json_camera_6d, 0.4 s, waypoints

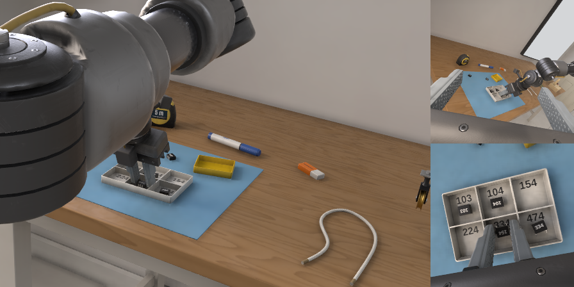R -138 65 1091, 5 71 70, 92 24 -31, 23. L -526 -219 963, 92 1 39, 39 11 -91, 110. Camera 536, 11 -91 -41
{"right": {"position": [-0.138, 0.065, 1.091], "rotation": [0.388, -0.662, 0.641, 0.920, 0.243, -0.307], "gripper": 0.023}, "left": {"position": [-0.526, -0.219, 0.963], "rotation": [0.052, -0.994, -0.097, 0.391, 0.110, -0.914], "gripper": 0.110}}

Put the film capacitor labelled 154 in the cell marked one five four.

{"right": {"position": [-0.137, 0.057, 1.086], "rotation": [0.389, -0.664, 0.638, 0.920, 0.246, -0.305], "gripper": 0.014}, "left": {"position": [-0.526, -0.219, 0.963], "rotation": [0.052, -0.994, -0.098, 0.391, 0.110, -0.914], "gripper": 0.110}}
